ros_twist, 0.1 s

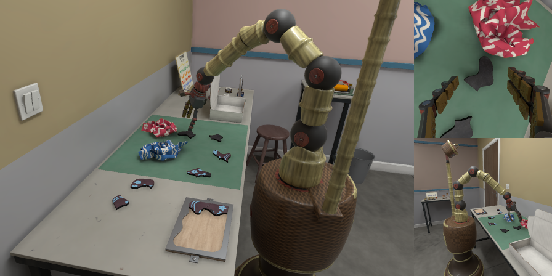R 528 -376 89, 29 -23 -93, 32 -89 32, 94. Base. Camera 346 977 653, 5 -90 -43, -100 -8 5

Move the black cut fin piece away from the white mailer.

twist: {linear: {x: 0.007, y: -0.039, z: -0.127}, angular: {x: 0.47, y: 0.68, z: 0.00}}
gripper: {position: 0.094}
cmd_vel: {linear: {x: 0.000, y: 0.000}, angular: {z: 0.00}}
